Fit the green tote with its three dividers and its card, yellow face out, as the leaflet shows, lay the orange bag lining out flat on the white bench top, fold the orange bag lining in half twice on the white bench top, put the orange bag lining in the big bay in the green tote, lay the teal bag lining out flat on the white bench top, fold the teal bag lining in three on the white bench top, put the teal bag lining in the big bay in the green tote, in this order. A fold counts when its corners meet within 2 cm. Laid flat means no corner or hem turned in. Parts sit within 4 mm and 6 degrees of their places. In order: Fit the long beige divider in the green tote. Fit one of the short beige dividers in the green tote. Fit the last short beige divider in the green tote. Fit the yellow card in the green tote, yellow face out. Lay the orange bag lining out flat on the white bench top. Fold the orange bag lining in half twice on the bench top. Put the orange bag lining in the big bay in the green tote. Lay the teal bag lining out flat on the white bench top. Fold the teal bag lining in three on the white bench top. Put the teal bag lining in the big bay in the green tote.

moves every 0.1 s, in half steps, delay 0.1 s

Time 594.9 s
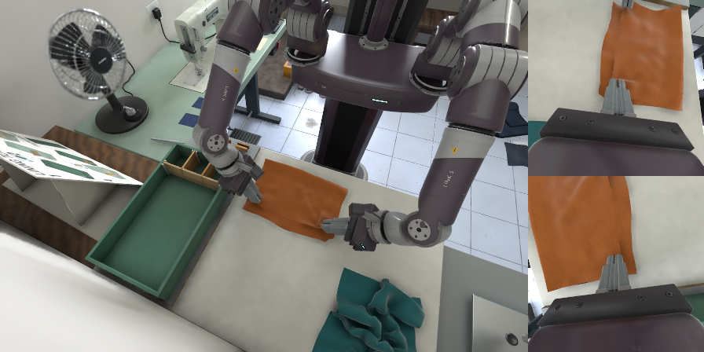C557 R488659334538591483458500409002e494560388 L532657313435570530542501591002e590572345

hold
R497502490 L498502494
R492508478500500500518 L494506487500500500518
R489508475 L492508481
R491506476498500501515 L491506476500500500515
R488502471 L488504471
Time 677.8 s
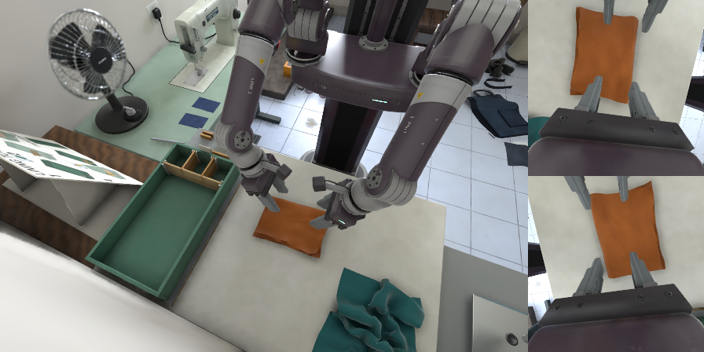C557 R503652330540590483460500408048e503557389 L527652319460590517540501592048e581558356

L501496502
hold
hold
hold
R500510494500496500500 L499510498500498500500
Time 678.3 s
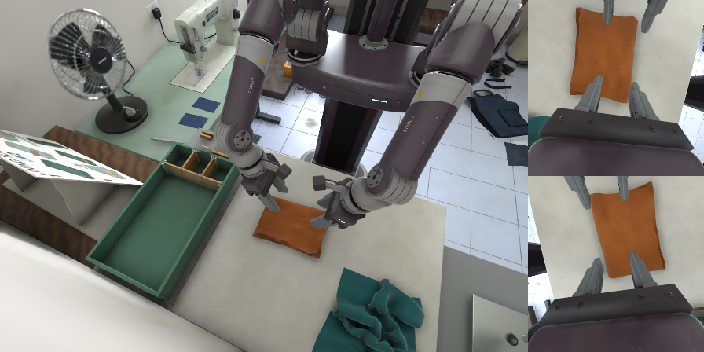C557 R503652330540590483460500408048e503557389 L527651319460590517540501592048e581558356

R498522486497492500500 L495522494500494500500
R496530483497492500500 L495530491501492502500
R496528485498492501500 L496528493501492502500
R498524491 L499524498498494501500
R502522499 L500522500
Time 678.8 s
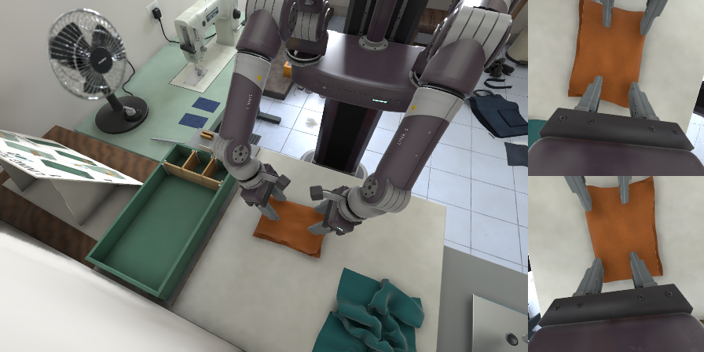C557 R502659326541590485466499406048e501564385 L526658317458590515534500594048e580562354

R503522503 L503522503
R501520502 L501520502
hold
R501506502 L501508502500500500497
L501508502500500500490
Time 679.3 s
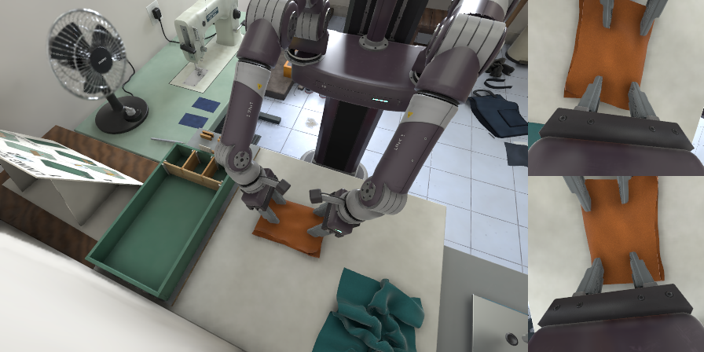C557 R502662326541590484466499406048e501567384 L526661317458590515534501594046e579565353

L501508502500500500505
L500508500500500500509
hold
R501506502
hold
hold
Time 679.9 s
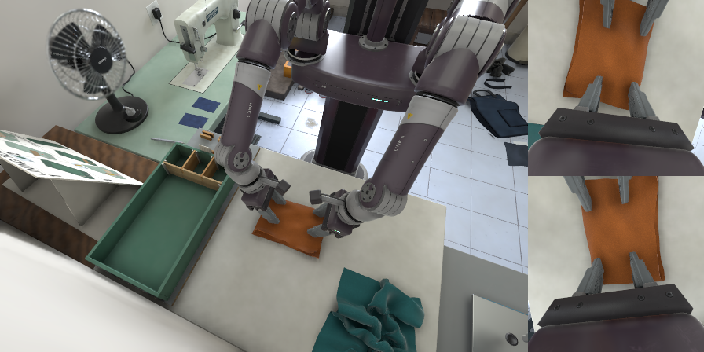C557 R502662326541590485466500406048e501567384 L526661317458590515534500594048e579565352

R501506502499498498490 L501508504498500501490
R502506499499498498490 L501508504498500501490
R500506500498500501490 L501508502499500498493
R500506500498502501490 L501508502499500498490
R500506500498500501490 L501508502500500500490
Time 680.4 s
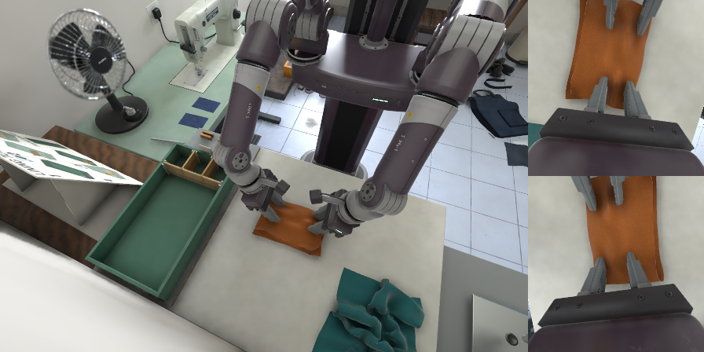C557 R502662326542590485466500406029e501567383 L526661318458590515534500594029e579565353

R502506499497500500490 L501508502500500500490
R502506499498500501490 L500508500500500500493
R501506502498500501490 L500508500497500500490
hold
R501504502500500500494 L501508502500500500495
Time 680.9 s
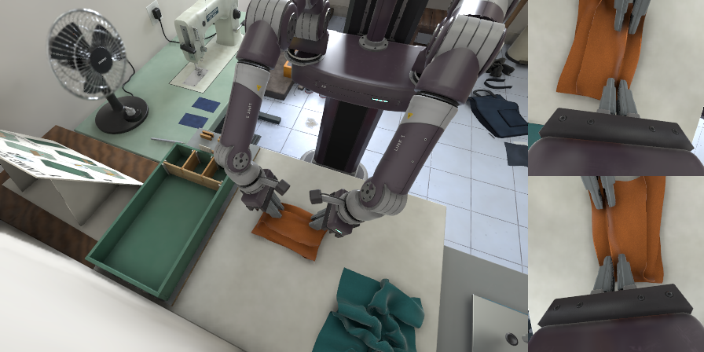C557 R502662326541590484466499406012e501567384 L526661318458590515534501594009e579565353

R501504502500500500494 L501506502500500500495
hold
R503502503 L501504502499500498500
R503502503501500502500
R501502502
